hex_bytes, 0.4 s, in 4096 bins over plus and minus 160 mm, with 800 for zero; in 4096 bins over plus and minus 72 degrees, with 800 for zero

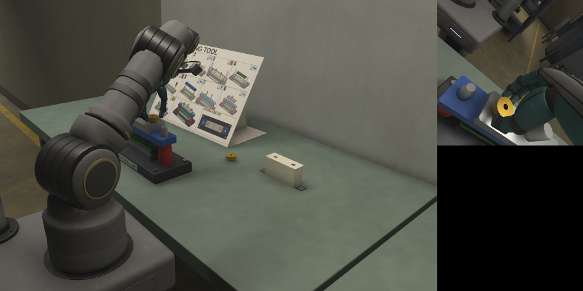R -166 350 998, 0 100 0, -83 0 -56, 30, tips 13 18 105, 20 60 106, 5 60 105. Base. Camera 500, 1 40 92, 100 -2 0

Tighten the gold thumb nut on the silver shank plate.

7FF822804800800800E2A80787B7DE7F97BE7ED8027D67EB800800800
